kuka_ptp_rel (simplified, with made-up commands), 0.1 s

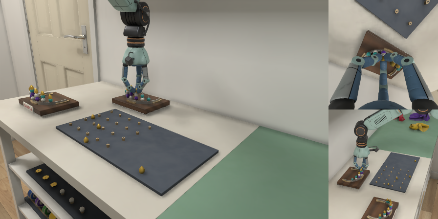R joints -16 54 62 -2 57 -76, 613 178 79, 2 0 -100, -4 100 0, 5, tips 0 -11 145, 10 5 144, -8 5 145. Torso joints 286. Base. Camera 57 -414 303, 72 60 -35, 65 -76 4

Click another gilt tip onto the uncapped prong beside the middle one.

PTP_REL {A1 0.05, A2 0.10, A3 -0.04, A4 0.01, A5 -0.08, A6 -0.06}
GRIP(4.3)
